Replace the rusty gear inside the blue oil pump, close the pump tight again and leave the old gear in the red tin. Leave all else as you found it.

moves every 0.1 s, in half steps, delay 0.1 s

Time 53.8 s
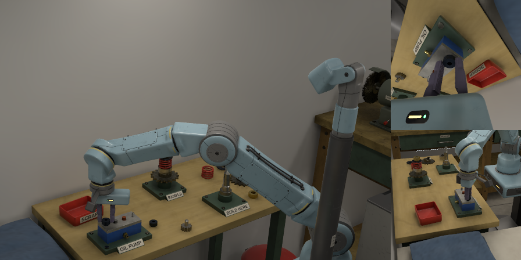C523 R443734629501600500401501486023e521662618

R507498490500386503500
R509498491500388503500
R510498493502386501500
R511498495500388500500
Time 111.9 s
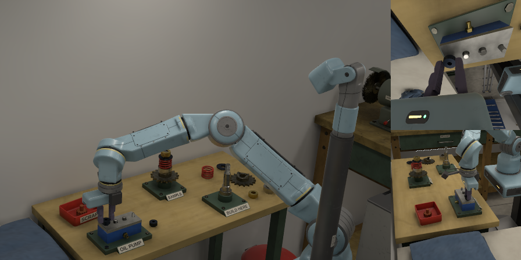C523 R448734631500600500587500549023e526662645

R500502490500604500500
R498500489500602500500
R497500490498602499500
R494500491498602499500
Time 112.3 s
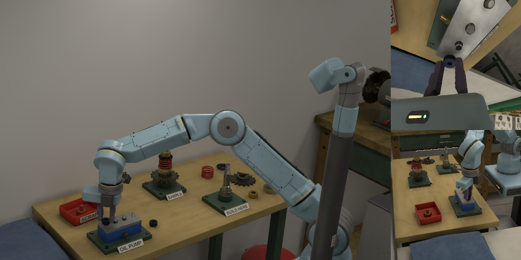C523 R449734629500600500597500475023e527659639

R493500493498606499500
R490500493498608499500
R489500495498606499500
R490500497498608499500
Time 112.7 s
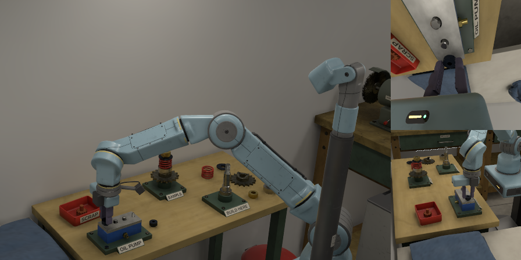C523 R447734627500600500550500414023e526659633

R488500499497608500500
R489500502497612500500
R489500505498612499500
R490500507498612499500
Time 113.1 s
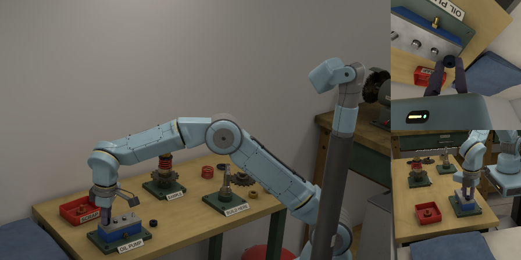C523 R445734627500600500470500405023e524659627

R491500509498614499500
R493500510498612499500
R495500511500616500500
R499500512500612500500e498500486
